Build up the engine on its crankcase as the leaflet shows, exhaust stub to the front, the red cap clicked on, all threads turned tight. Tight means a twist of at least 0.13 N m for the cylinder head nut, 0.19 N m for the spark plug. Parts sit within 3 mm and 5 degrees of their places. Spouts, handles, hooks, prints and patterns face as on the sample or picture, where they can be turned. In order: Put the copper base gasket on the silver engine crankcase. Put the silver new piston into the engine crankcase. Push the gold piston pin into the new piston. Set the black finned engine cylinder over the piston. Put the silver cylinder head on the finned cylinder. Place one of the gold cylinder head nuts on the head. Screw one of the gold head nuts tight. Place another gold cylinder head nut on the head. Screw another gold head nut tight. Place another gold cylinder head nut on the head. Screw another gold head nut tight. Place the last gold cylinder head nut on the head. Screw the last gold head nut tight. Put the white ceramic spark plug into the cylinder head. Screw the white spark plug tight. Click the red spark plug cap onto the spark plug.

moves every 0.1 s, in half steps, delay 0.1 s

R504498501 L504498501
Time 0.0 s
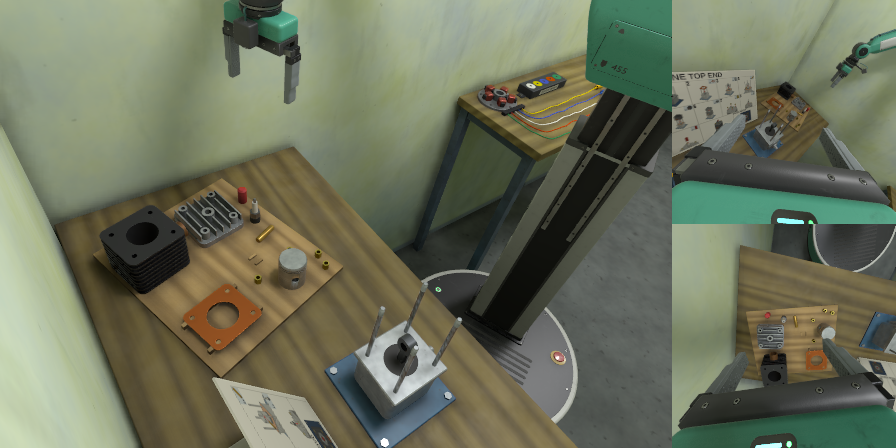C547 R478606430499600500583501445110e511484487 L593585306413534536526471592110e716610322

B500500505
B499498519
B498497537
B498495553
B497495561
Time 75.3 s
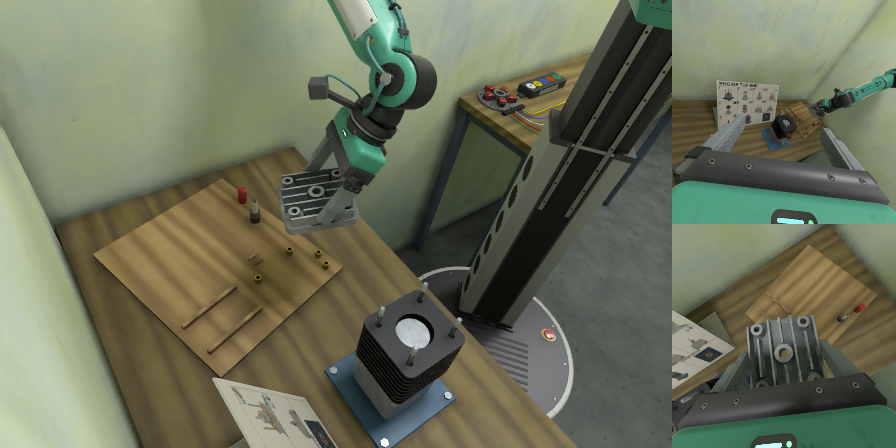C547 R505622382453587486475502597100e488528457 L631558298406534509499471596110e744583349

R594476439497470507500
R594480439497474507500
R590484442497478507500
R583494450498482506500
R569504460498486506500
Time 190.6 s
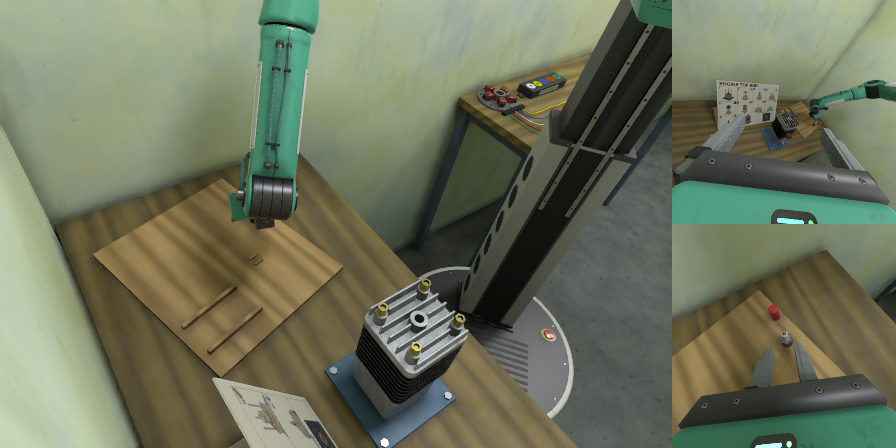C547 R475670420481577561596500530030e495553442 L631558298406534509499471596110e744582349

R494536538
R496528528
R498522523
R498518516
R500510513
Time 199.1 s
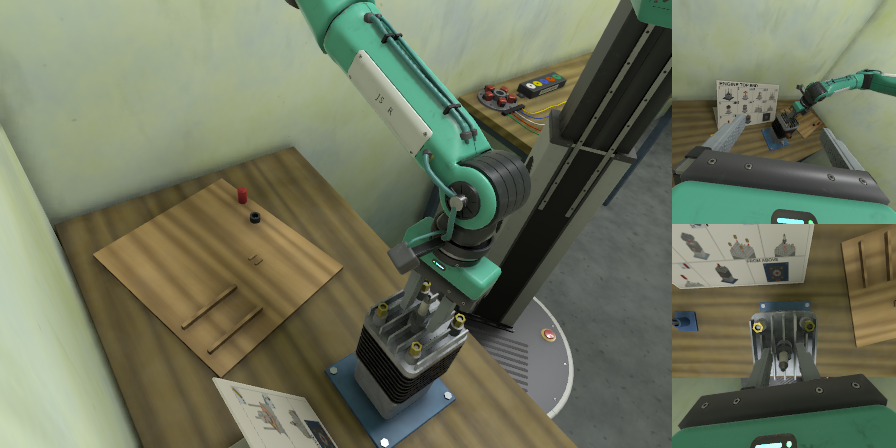C547 R541631337493600493431500572036e496548415 L631558298406534509499471596110e744582349

hold
hold
hold
hold
hold
R503500503502508501500
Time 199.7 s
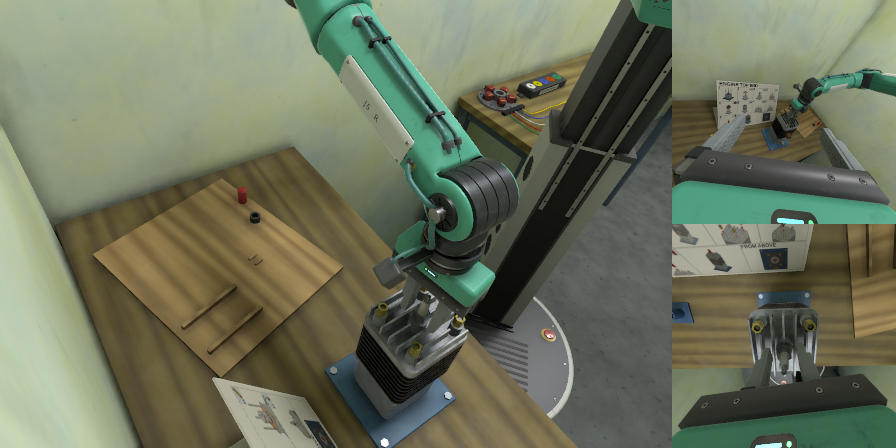C547 R541631337500600500431500572036e497548414 L631558298406534509499471596110e744582349

R504500506502518501475
R504498506500528500500
R502498505499540502500
R501498503499566502500
R501498503500592500500e504510501
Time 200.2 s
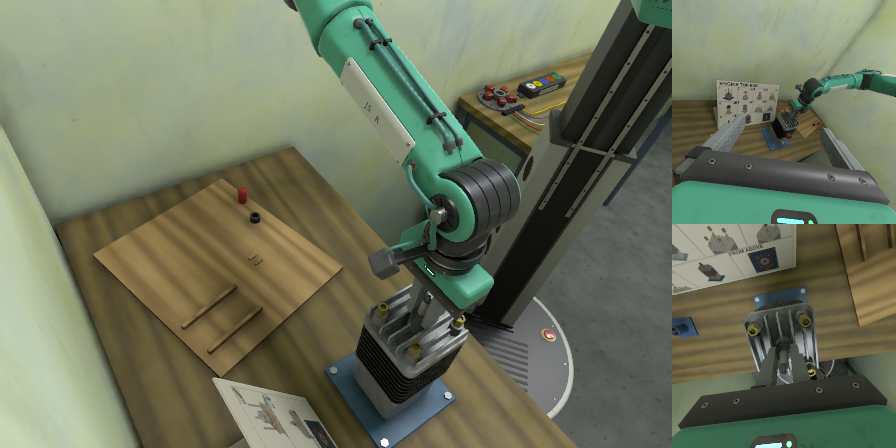C547 R541631337500600500452500588019e497550415 L631558298406534509499471596110e744582349

R501498503500606500500
R501498503501608503500
R500498504502608501500
R500498504502604501500
R500498504502584501500
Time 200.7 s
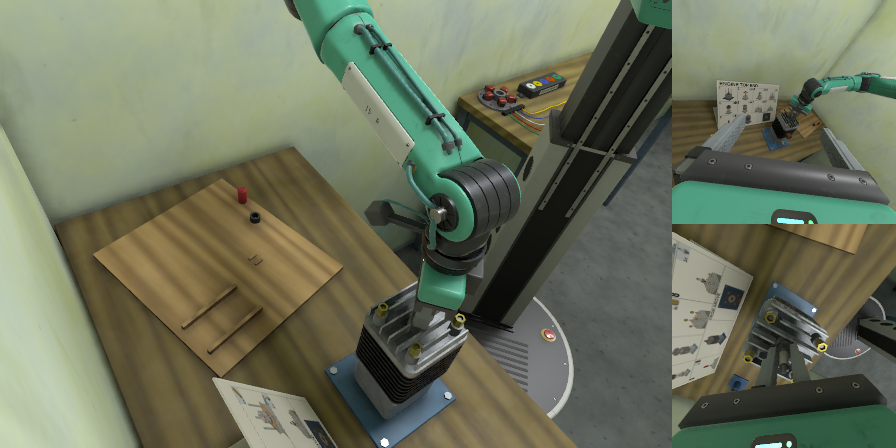C547 R541631337500600500535500594019e498553417 L631558298406534509499471596110e744583349

R502498505502558501500
R502498505502532501500
R502498507502512501510
R499498519502500501506
R495498526
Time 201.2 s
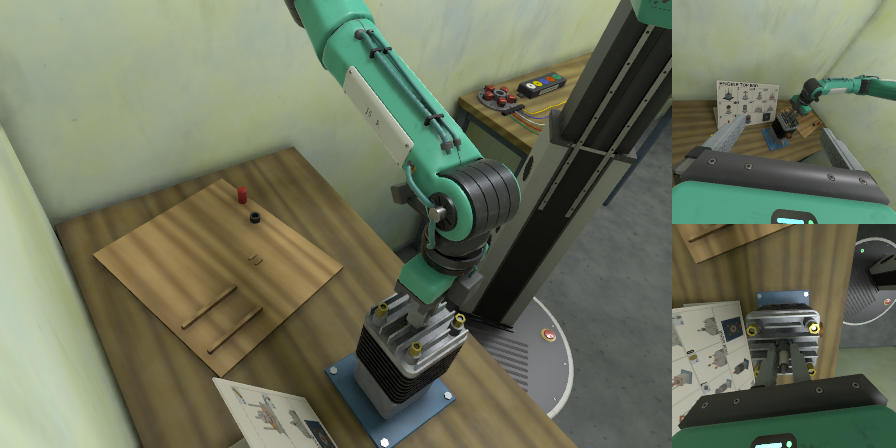C547 R541631338500600500573500568028e499556419 L631558298406534509499471596110e744583349

R488498521
R485498511
R493498491
R509498469500500500500
R529500464
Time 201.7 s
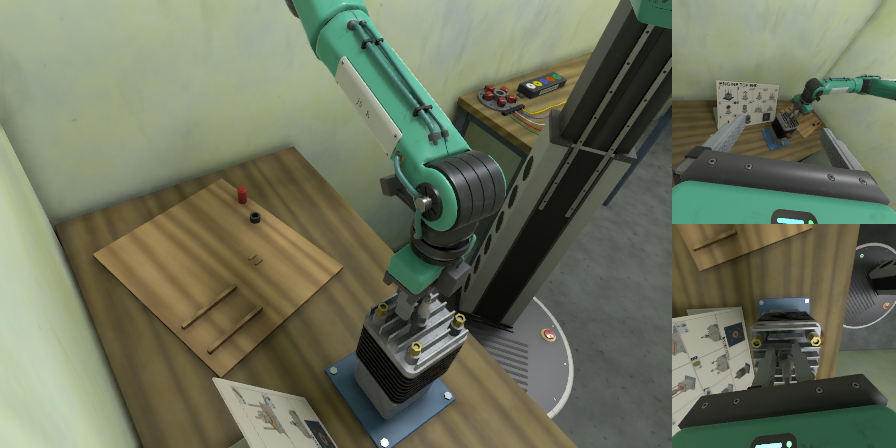C547 R539631339500600500573500568025e499556419 L631558299406534509499471596110e744583349

R534500468
R526498486
R514498514
R493498536
R476498542
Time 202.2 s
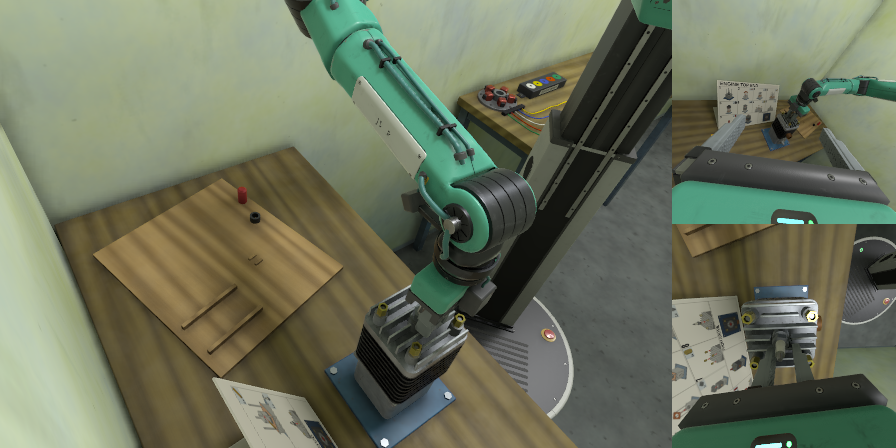C547 R544632335500600500573500568025e501558416 L631558298406534509499471596110e744583349

R472498541
R476498523
R491498495
R507498471
R527500463
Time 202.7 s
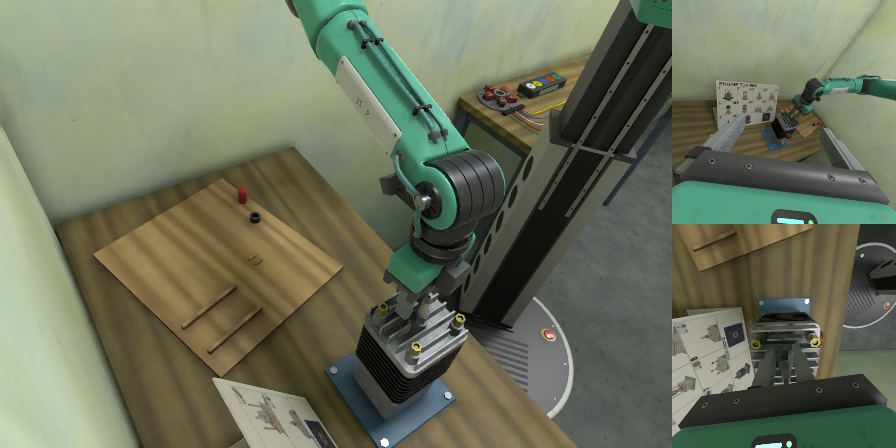C547 R538631340500600500573500568025e498555421 L631558299406534509499471596110e744583349

R534500468e517512460
R527498485
R515498510
R496498533
R480498542
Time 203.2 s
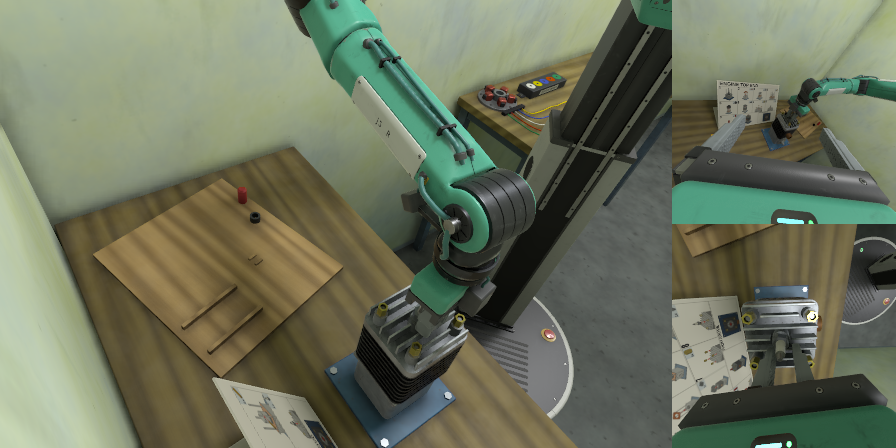C547 R544632335500600501573500568025e501557415 L631558298406534509499471596110e744583349

R472500541
R472500528
R487498500
R504498474
R525500462
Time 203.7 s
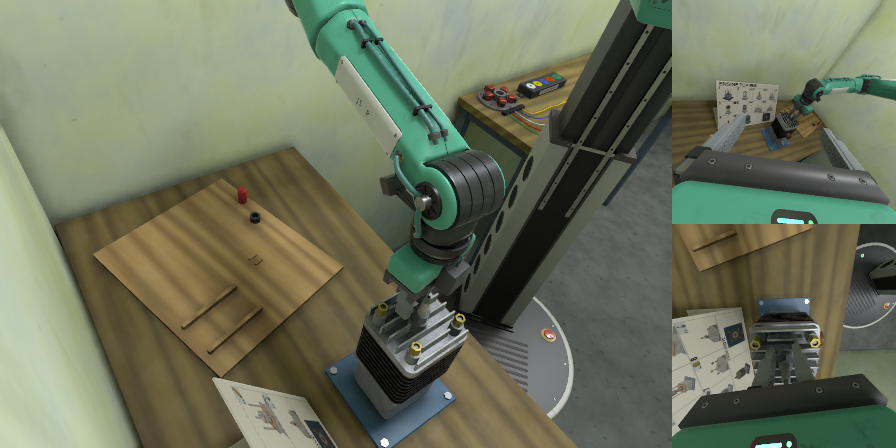C547 R538631340500600500573500568025e499555419 L631558299406534509499471596110e744583349

R532500465
R530498482
R519498505
R499498532
R480498542
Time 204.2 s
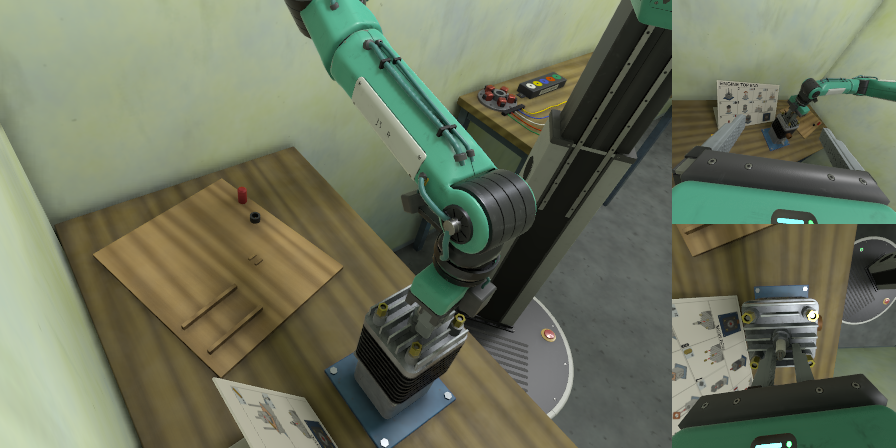C547 R545632335500600500573500568025e500557416 L631558298406534509499471596110e744583349

R469498544
R472498530
R486498508
R500498478
R520500463
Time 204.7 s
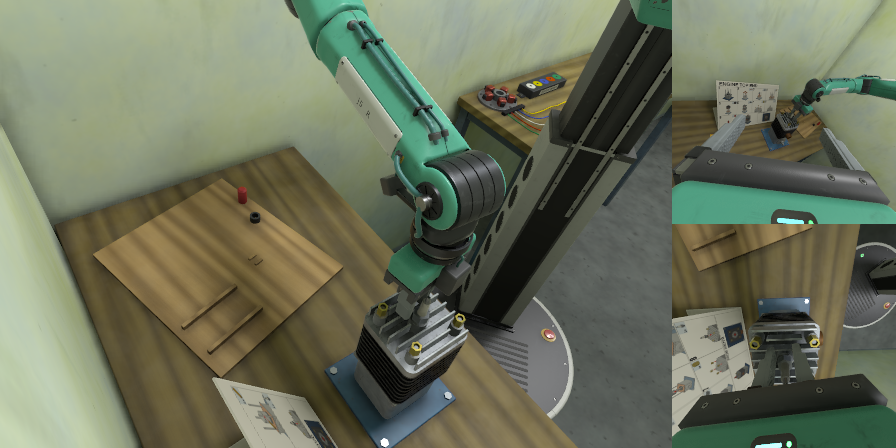C547 R538631340500600500573500568025e498556420 L631558299406534509499471596110e744583349

R532500465
R532498478
R523498500
R503498527
R484498541
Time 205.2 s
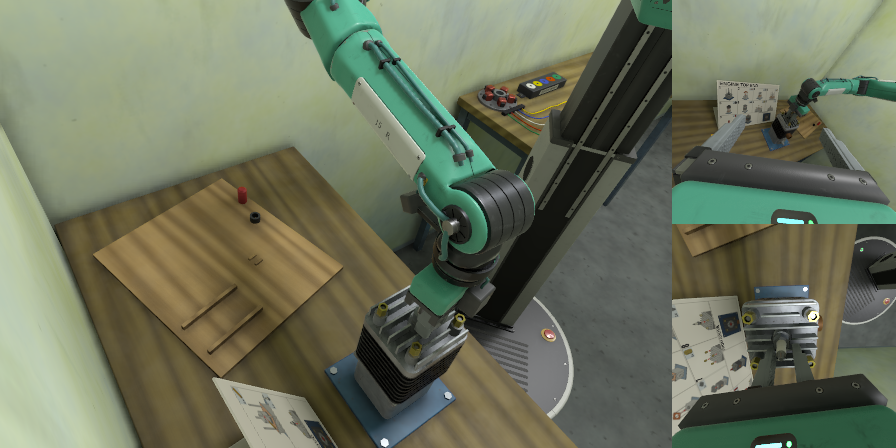C547 R545632335500600501573500568025e501558415 L631558298406534509499471596110e744583349

R469498542
R472498534
R483498511
R496498483e505498476
R516498463
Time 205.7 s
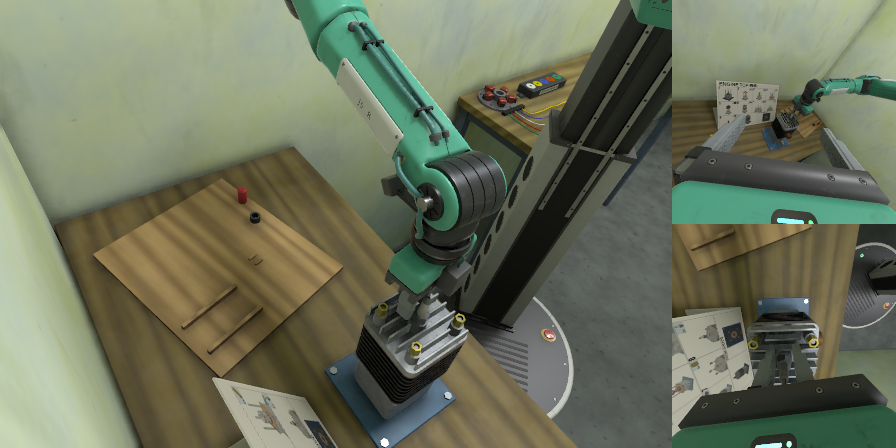C547 R538632340500600500573500568025e498555420 L631557299406534509499471596110e744583349

R531500463
R533500476
R524498494
R507498522
R488496538
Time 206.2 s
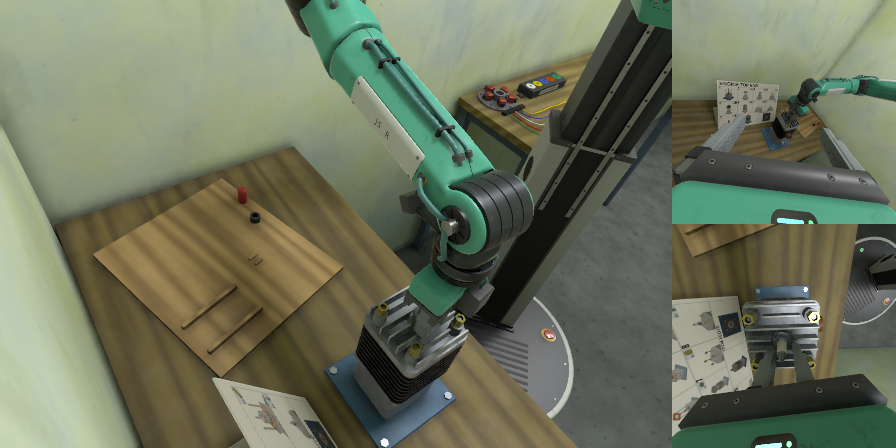C547 R544632334500600501573500568025e501558415 L631558298406534509499471596110e744583349

R473498543
R471498538
R481498516
R493498491
R512500479
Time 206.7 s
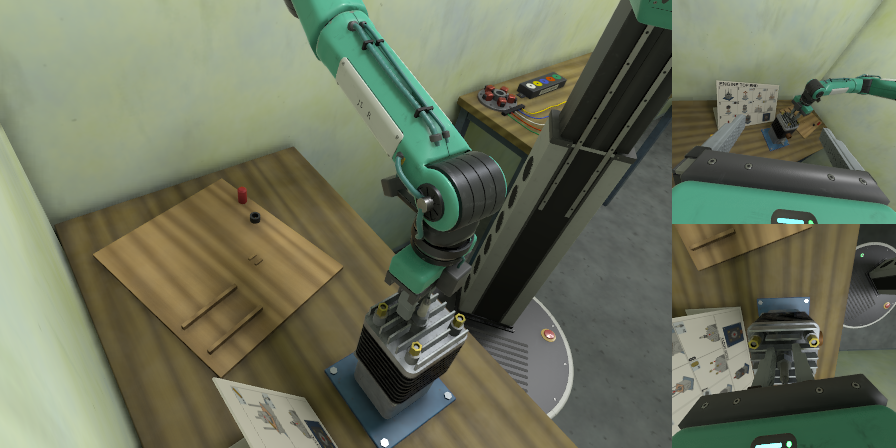C547 R538632341500600500573501568025e498555422 L631558299406534509499471596110e744583349

R521500484
R518498492
R508498501
hold
hold
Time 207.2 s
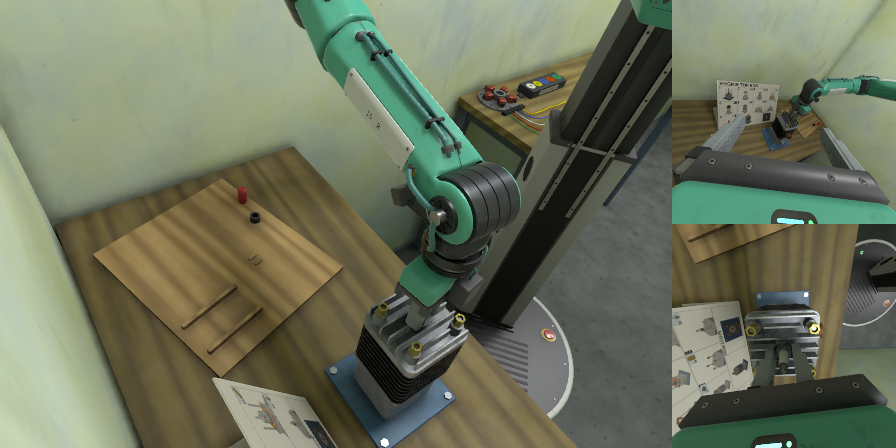C547 R541632337500600500573500568025e499556418 L631558298406534509499471596110e744583349

R501498503500500500486
hold
hold
hold
R503498503500502500500
R503498503500516500500
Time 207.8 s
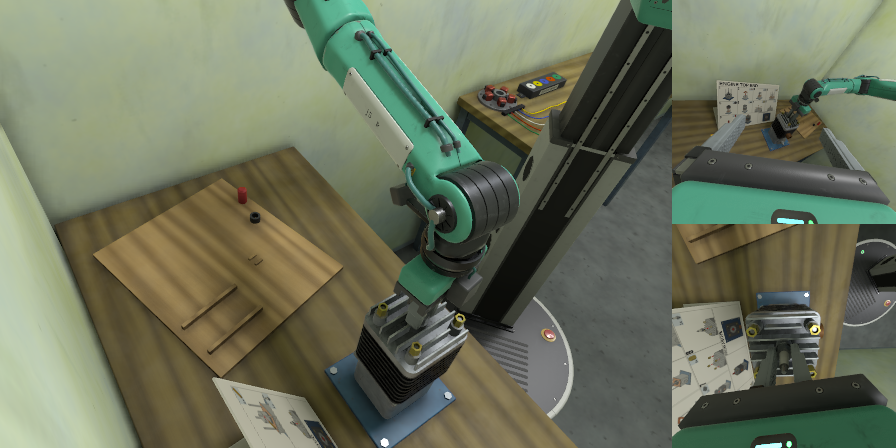C547 R541632337500600500573500568021e499556418 L631558298406534509499471596110e744583349

R503498503500534500500
R503498503500562500500
R503498503500588500500
R503498503500600500500
R503498503500602500500
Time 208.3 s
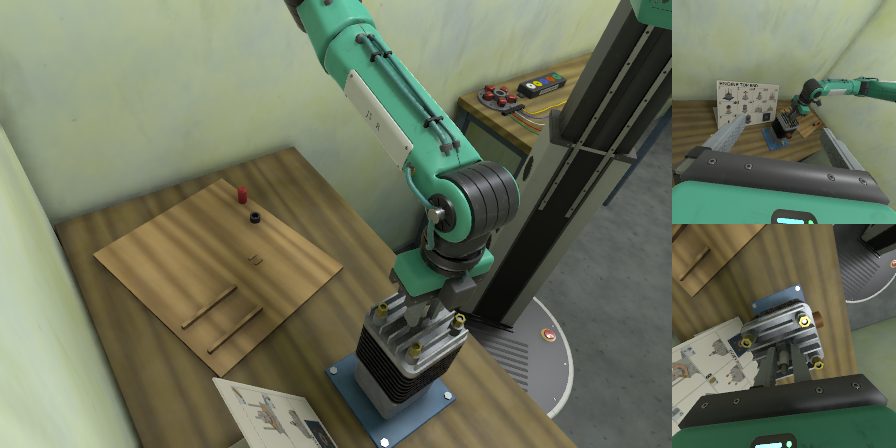C547 R541632337500600500595500532021e501559419 L631558298406534509499471596110e744583349

R503498503502602501500e512520502
R503498503502604501500
R504498501500604500500
R502498501500602500500
R502498501500602500500
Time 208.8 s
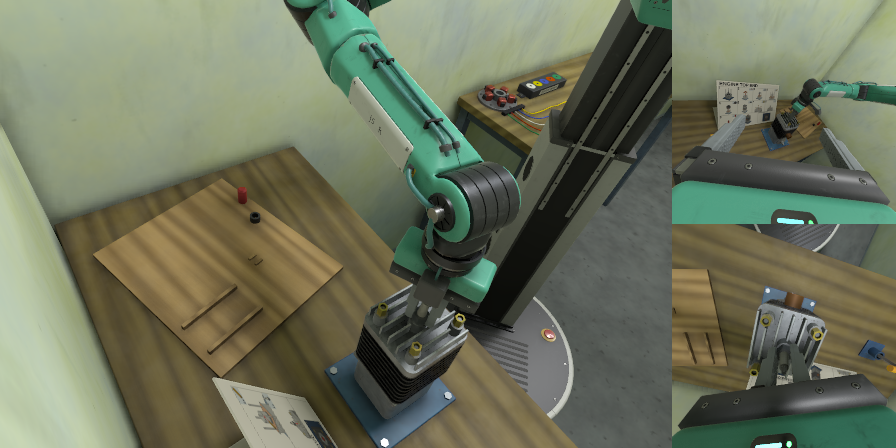C547 R541632338500600500577501436019e505566422 L631558298406534509499471596110e744583349

R501498503500598500500
R501498503500464500500
hold
hold
hold
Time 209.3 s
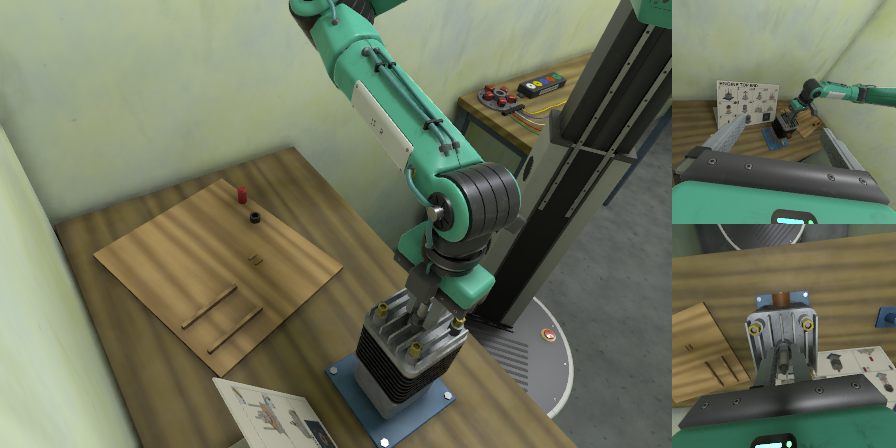C547 R541632338500600501567501426021e505567423 L631558298406534509499471596110e744583349

hold
R501498503500514500500
R501498503500528500500
R501498503500524500500
hold
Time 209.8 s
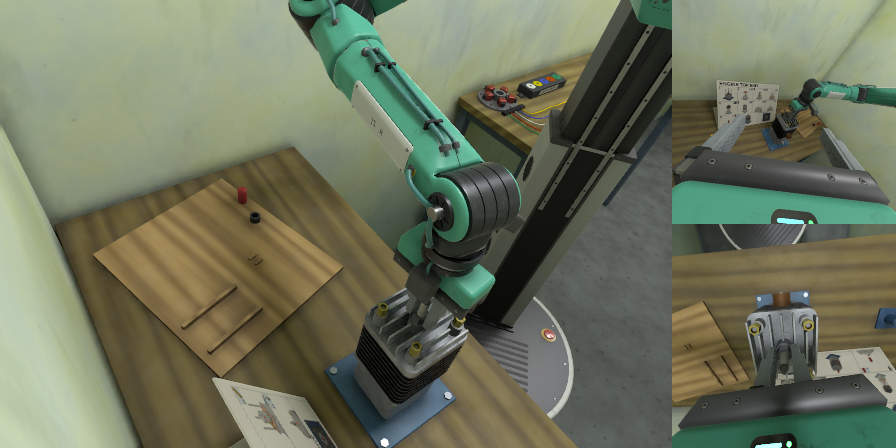C547 R541632338500600501562501422021e505567423 L631558298406534509499471596110e744583349

hold
R499498502500510500500
R499498502500518500500
R499498502500514500500
hold
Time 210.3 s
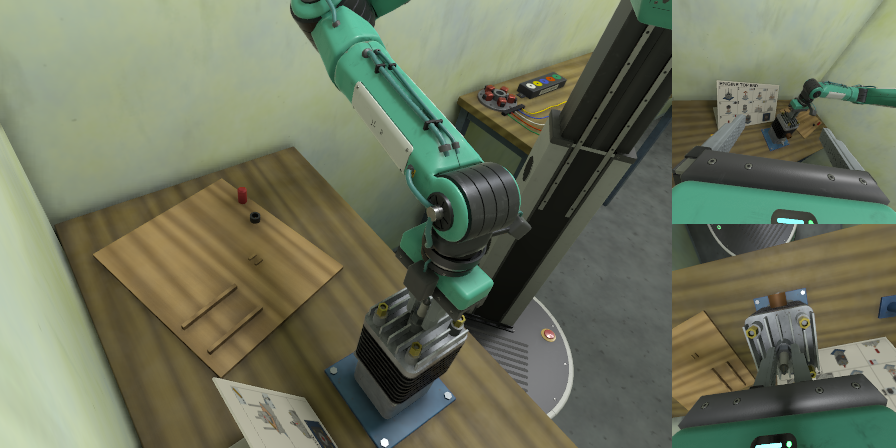C547 R541632338500600501554500416021e506568423 L631558298406534509499471596110e744583349

hold
R499498502499512502500
R499498502499520502500
R499498502500514500500
hold
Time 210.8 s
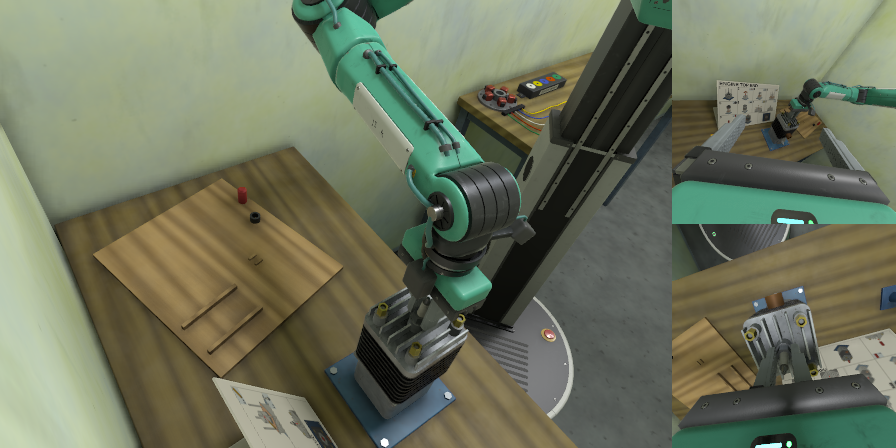C547 R541632338500600500547500412021e506569424 L631558298406534509499471596110e744583349

hold
R499498502500512500500
R499498502500518500500
R499498502500514500500
hold
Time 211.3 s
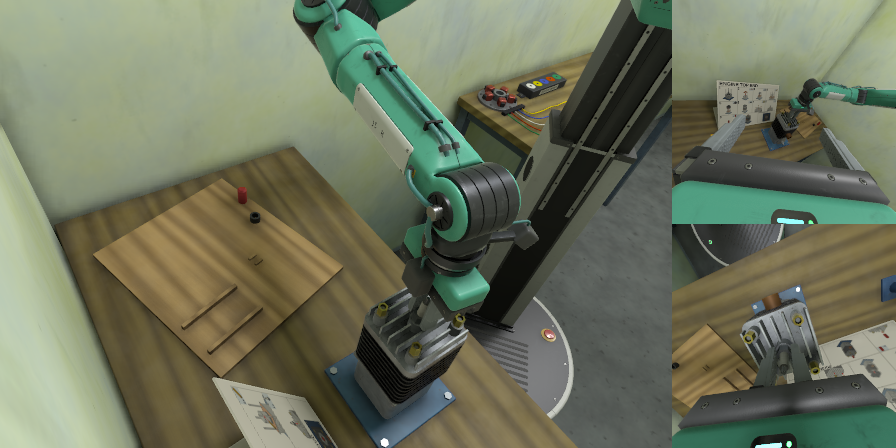C547 R541632338500600500539500408021e507570424 L631558298406534509499471596110e744583349

hold
R501498503499502502511
R501498503500500500500
R501498503500500500500
hold
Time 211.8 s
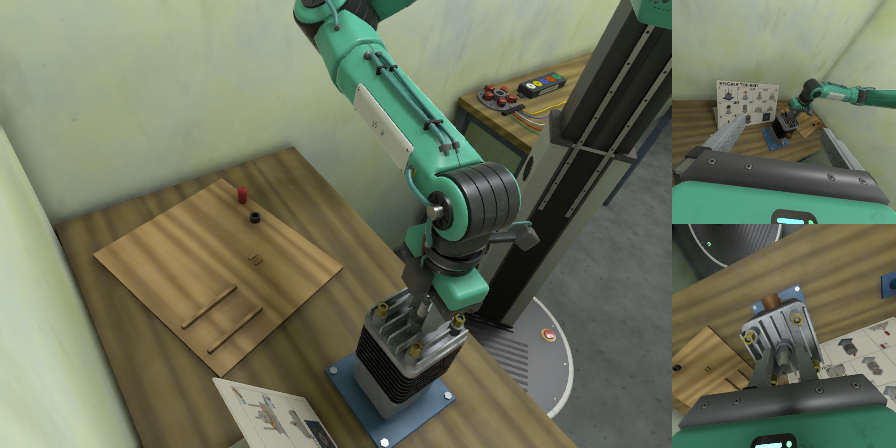C547 R541632338500600500539500408032e507570424 L631558298406534509499471596110e744583349

R502498501
hold
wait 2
R501476503500496500500e492488493
R501454503500490500500
R499440502500488500500
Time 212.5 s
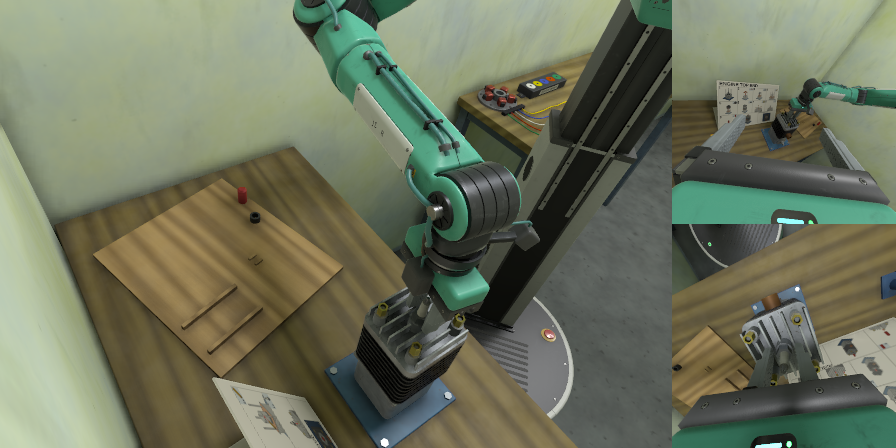C547 R541629338500600500540500408032e505568423 L631558298406534509499471596110e744583349

R500440506500488500500
R489444517502488501500
R480454531504488501500
R469466542503488503500
R462480554505484504500
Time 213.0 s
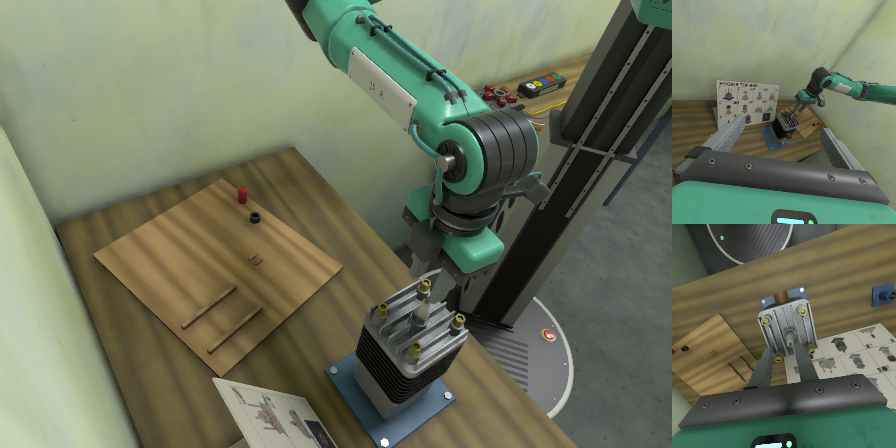C547 R539616341499600502549502413032e501562425 L631558298406534509499471596110e744583349

R453500568507480503500
R442516579509476504506
R439528584511470504500
R438536586515464506500
R440542586518458504500
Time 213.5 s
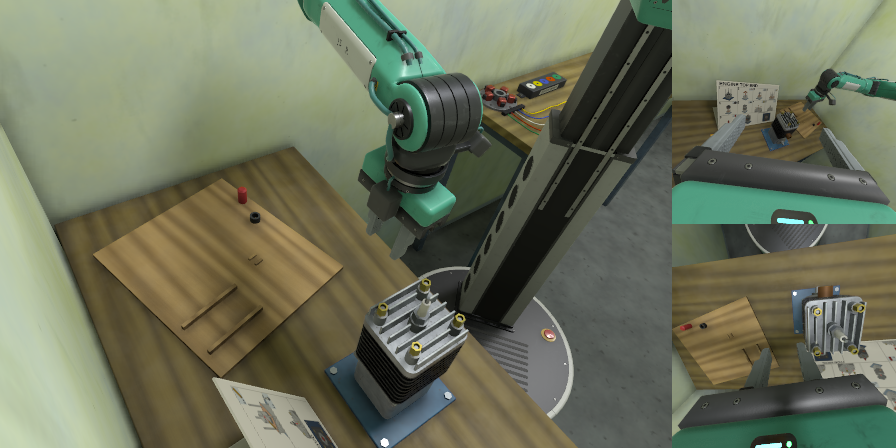C547 R526617358495600508566509425038e494551440 L631558298406534509499471596110e744583349

R440544584519454505500
R441546583524450505500
R441546583526446504500
R441546583528444500500
R441548583530444499500
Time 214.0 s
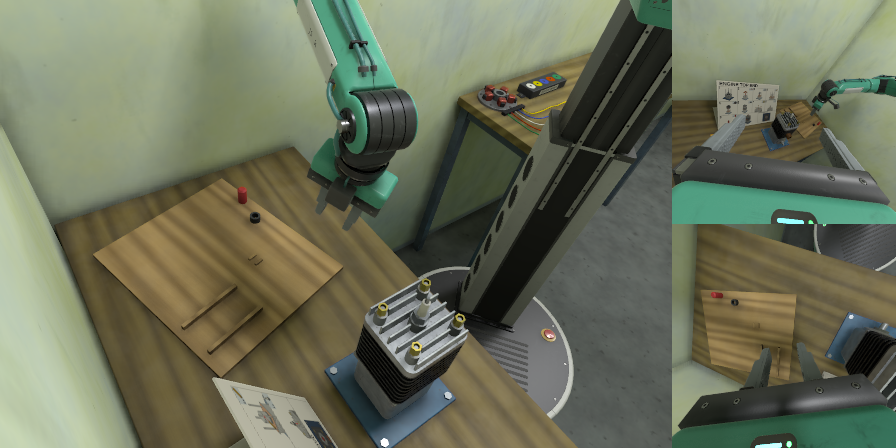C547 R509630380484596523590523463038e491543450 L631558298406534509499471596110e744583349

R442550581531444497500
R444550581532446495500
R444552579533450493500
R445552578531456492500
R445552578529460492500
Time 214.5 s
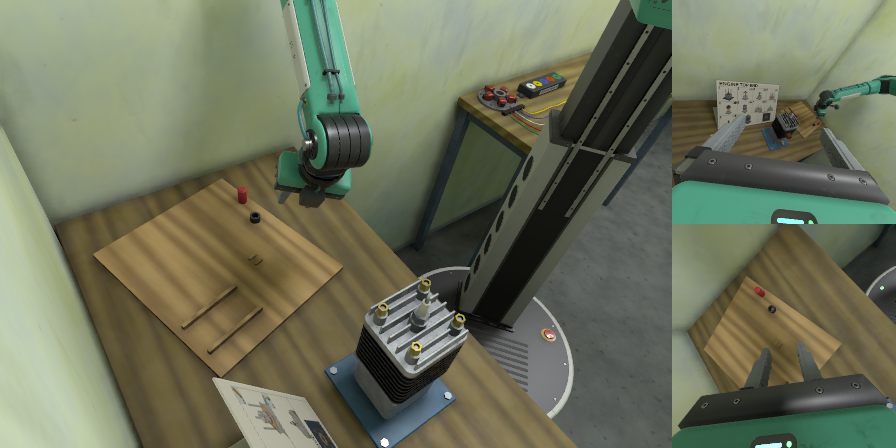C547 R493643402473588539596522517038e491541454 L631558298406534509499471596110e744583349

R445554578526464493500
R446556574522470493500e503512497
R446556574519476494500
R447556572517480496500
R453556568515482495500
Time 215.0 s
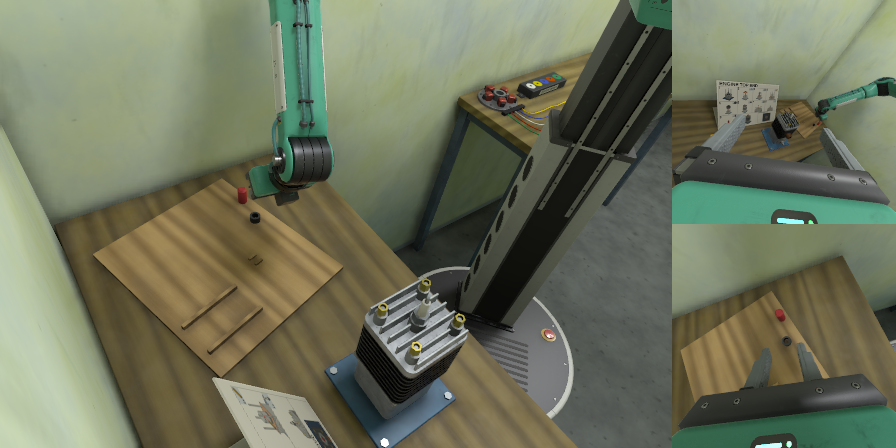C547 R478659421465580549587508549038e492544454 L631558298406534509499471596110e744583349

R464546555510488495500
R475532538505492498500
R488516521
hold
hold
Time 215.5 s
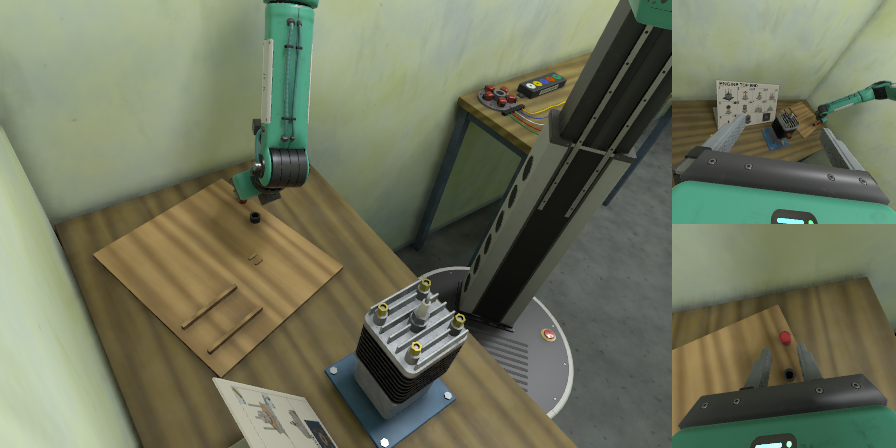C547 R469670434463577552582500558038e494549455 L631558298406534509499471596110e744583349

hold
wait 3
R503498499
hold
hold
R504496501
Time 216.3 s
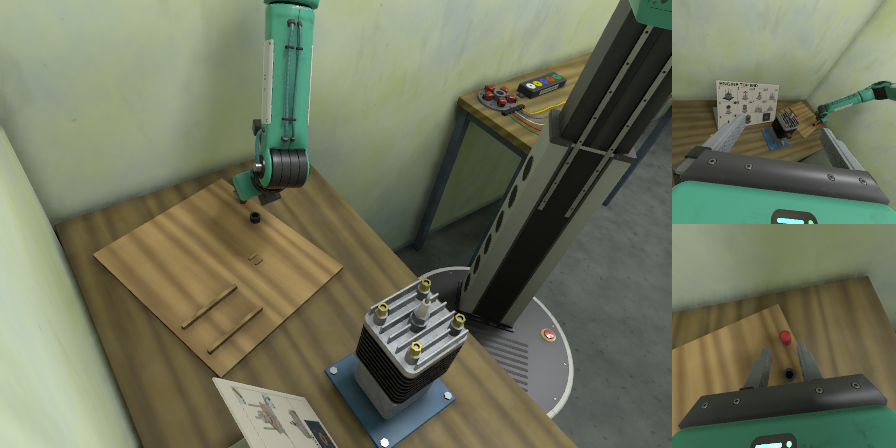C547 R469670433463577552582501558038e494549455 L631558298406534509499471596110e744583349

hold
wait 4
R494514515502500501496
R488530527502500501492
R484540532
R482538530
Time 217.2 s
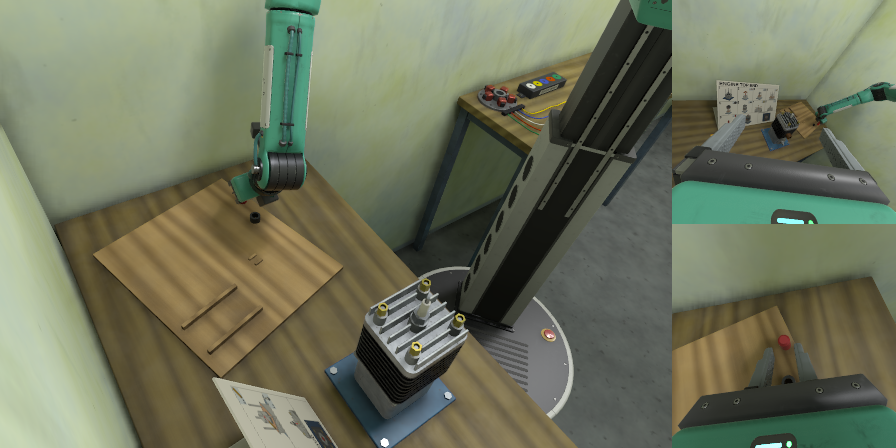C547 R467674437463576553582500558030e495551454 L631558298406534509499471596110e744583349

R486534527
R488526521
R495514513
hold
R502498501
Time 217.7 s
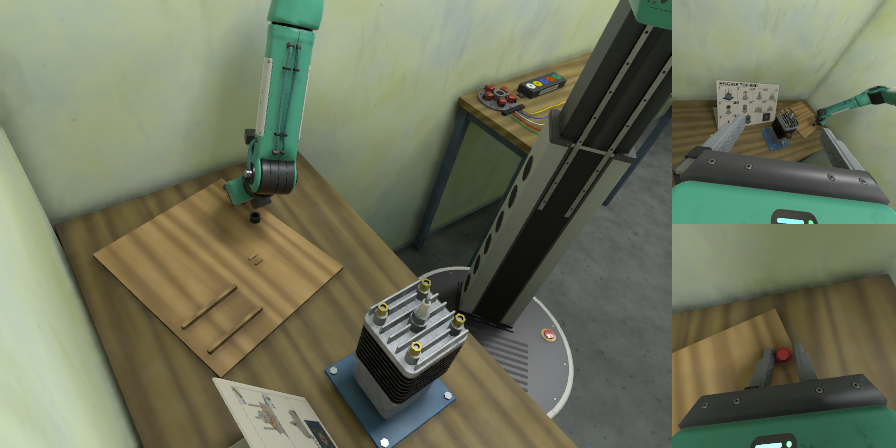C547 R464681442463576553582500558030e498557454 L631558298406534509499471596110e744583349

R502498501499500502480
hold
hold
hold
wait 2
R505482498
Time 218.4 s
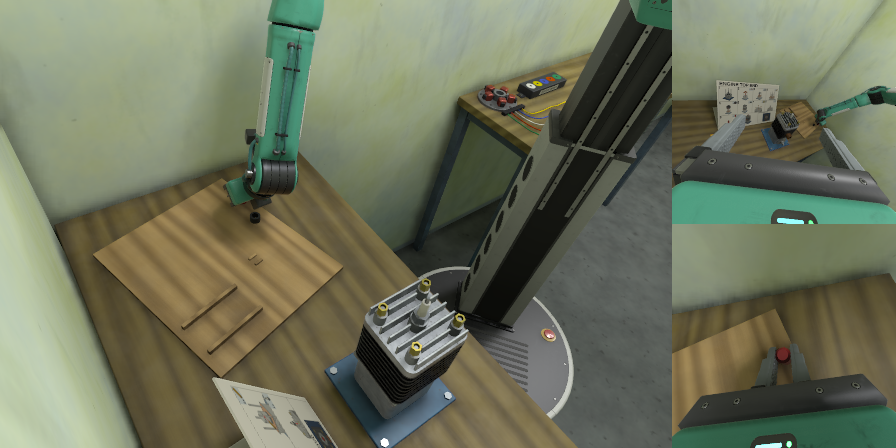C547 R464681442462576553582501558019e498557454 L631558298406534509499471596110e744583349

R509464493499498497500
R523446479498494495500
R539438464496488494500
R551434449497484492500
R561434440497480490500
